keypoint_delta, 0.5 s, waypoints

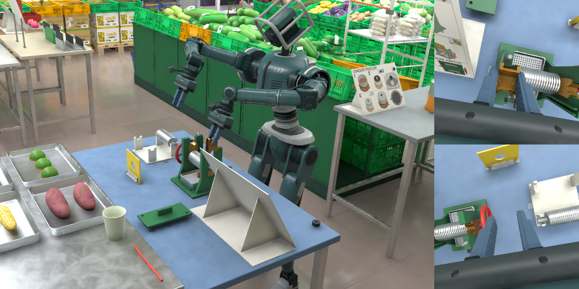R -157 695 2042, -36 90 -23, -55 0 84, 31. L 2 773 1811, -36 90 -24, -55 1 84, 25. Base. Camera 1861, 1 40 92, 100 -3 0

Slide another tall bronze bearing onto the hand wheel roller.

R500500501500499499500500499 L500534499513500481486501522 B500500500
